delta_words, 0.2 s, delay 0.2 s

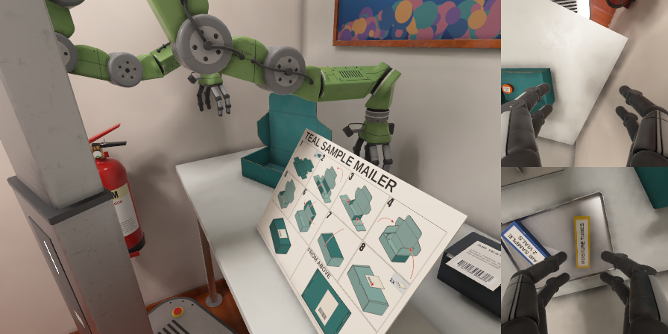R 328 386 772, -1 100 0, -13 0 99, 49, tips 19 -33 146, 18 33 146, -18 33 146, -18 -32 146. L -155 251 1088, 1 100 2, -68 0 73, 103, tips 18 60 147, 18 -59 147, -18 -60 147, -18 60 147. Base. Camera 490, -3 42 91, 100 7 0

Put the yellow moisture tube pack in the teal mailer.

R down 6 tipright 1 open 1t500500500i500500500m500500500r500500500 L left 1 tipaway 0 open 1t500500500i500500500m500500500r500500500 B500500500
